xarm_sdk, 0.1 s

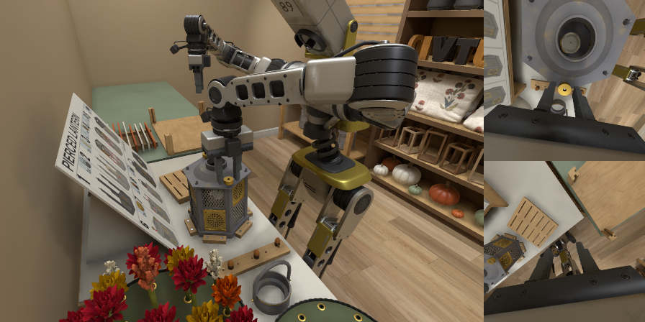R 307 -349 313, 0 1 -100, -48 -88 0, 45. L 415 94 200, 0 0 -100, -100 9 0, 33. Base. Camera 654 588 546, -43 -76 -48, -87 49 0
right.set_servo_cartesian([307.2, -349.4, 313.3, -179.7, 0.1, -28.8])
right.set_gripper_position(349)
left.set_servo_cartesian([414.6, 94.4, 200.3, 180.0, 0.1, -94.9])
left.set_gripper_position(257)
base.move(0.0, 0.0, 0.0)

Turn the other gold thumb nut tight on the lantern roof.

right.set_servo_cartesian([307.3, -349.3, 313.4, -179.7, 0.1, -28.8])
left.set_servo_cartesian([414.6, 94.4, 200.3, 180.0, 0.1, -90.4])
left.set_gripper_position(111)
